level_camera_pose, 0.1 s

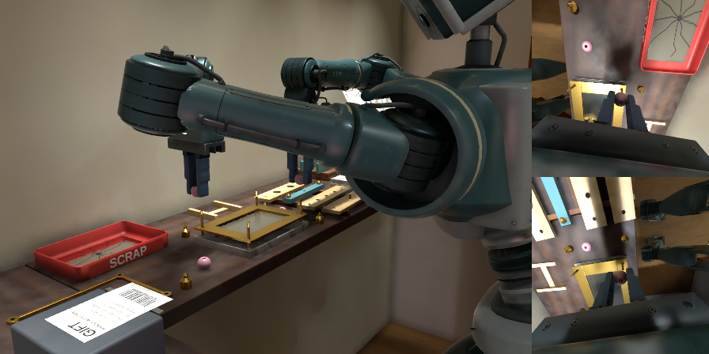R 67 231 979, 0 100 0, 84 0 -54, 22. L -131 227 885, -1 100 0, -72 -1 70, 20. Base. Camera 1191, 0 23 97, 100 2 0
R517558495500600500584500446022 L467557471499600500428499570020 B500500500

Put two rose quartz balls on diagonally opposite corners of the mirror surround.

R517558493500600500584500446000 L468557474499600500428499569000
